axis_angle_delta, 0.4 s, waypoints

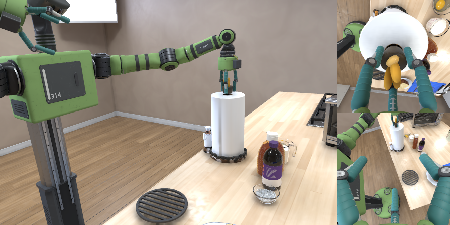R 324 -92 593, 21 88 -42, 93 -4 37, 102. L 510 550 325, 0 0 -100, 74 67 0, 46. Camera 960 -456 545, -60 75 -28, 79 60 -7

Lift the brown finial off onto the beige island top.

right position: -0.1 0.0 0.1; gripper: 10.2
left position: -0.2 0.1 0.4; rotation: 0.00 0.00 1.00 41.5; gripper: 2.5
